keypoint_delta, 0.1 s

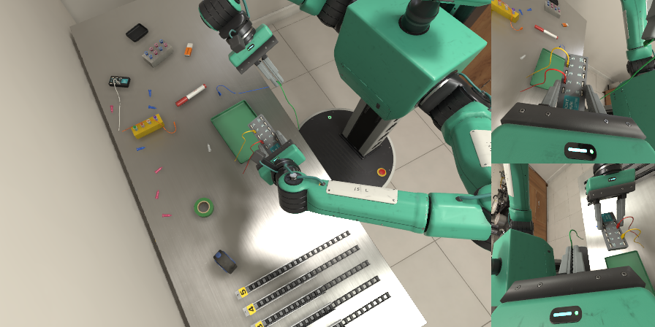R 52 634 474, 61 66 -43, -78 43 -46, 2. L 37 758 364, -21 51 83, 78 -43 46, 49. Base. Camera 988, -4 93 37, 100 4 0

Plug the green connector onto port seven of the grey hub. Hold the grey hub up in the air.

R505517462497502497504498501 L500500500492504495508496504
